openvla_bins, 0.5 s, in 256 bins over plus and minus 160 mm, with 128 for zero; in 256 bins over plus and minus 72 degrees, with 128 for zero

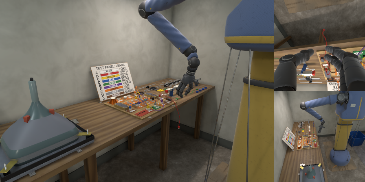R 359 23 1322, -12 82 56, -85 20 -49, 35, tips 0 -29 176, 15 28 178, -15 28 178. Base. Camera 1232, 0 -96 -29

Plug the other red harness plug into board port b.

137 190 139 128 147 146 58 128 128 128 128 128 128 128 128 128 128 128 128
